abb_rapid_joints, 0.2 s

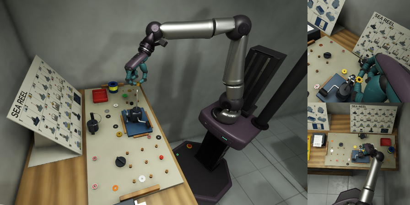R joints 82 18 46 84 23 60 -35, 482 -245 1091, 4 31 -95, 99 -12 0, 3, tips 18 33 106, 18 58 108, 6 45 62, -10 43 56, -22 41 51. Torso joints 576. Base. Camera 809 232 1484, -52 -57 -64, -79 61 9
MoveAbsJ [81.5,18.0,45.7,84.3,23.1,60.2,-34.8], vmax, fine, tool0;
g_MoveTo 3.5;
Set_thumb [17.9,33.1,106.4];
Set_index [18.2,58.5,108.1];
Set_middle [6.4,44.7,62.4];
Set_ring [-10.1,42.6,56.1];
Set_little [-21.9,41.5,51.0];
Set_torso [576.0];
Set_base [0.0,0.0,0.0];

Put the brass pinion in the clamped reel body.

MoveAbsJ [81.4,17.8,46.1,84.9,23.9,59.4,-34.8], vmax, fine, tool0;
g_MoveTo 0.0;
Set_thumb [18.1,36.2,104.8];
Set_index [18.8,53.4,105.6];
Set_middle [6.4,44.7,62.3];
Set_ring [-10.5,42.1,56.5];
Set_little [-21.4,41.7,51.7];
